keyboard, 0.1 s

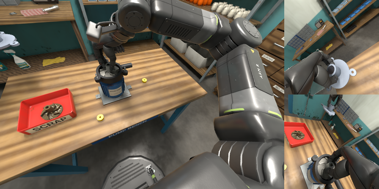R -111 258 326, -2 100 1, -84 -2 54, 15, tips 15 31 125, 24 59 125, 7 61 126, -10 43 56, -22 42 51. L -487 181 354, 0 100 1, 43 1 -90, 32, tips 16 -23 124, 24 -70 125, 6 -70 125, -11 -43 56, -22 -41 51. Base. Camera 1246, 6 80 60, 100 -8 0

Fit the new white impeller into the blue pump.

R> f2 x15 L> x15
